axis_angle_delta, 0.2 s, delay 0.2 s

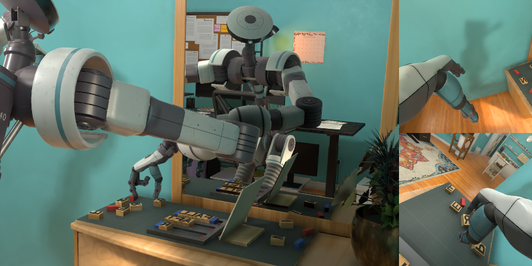R 729 -110 94, 1 0 -100, -6 100 0, 39, tips 21 17 153, 21 99 155, 9 55 92. L 702 303 485, 0 0 -100, -100 0 0, 119, tips 22 14 152, 30 -130 154, 6 -130 154. Camera -969 -748 649, 95 24 -17, 25 -97 3

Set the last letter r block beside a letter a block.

right position: 2.3 4.5 -2.6; rotation: -0.02 0.01 1.00 23.7; gripper: 4.0; thumb: 0.0 0.0 0.0; index: 0.0 0.1 0.0; middle: 0.0 0.0 0.0
left position: 0.0 0.1 0.0; rotation: -0.96 0.00 -0.29 0.1
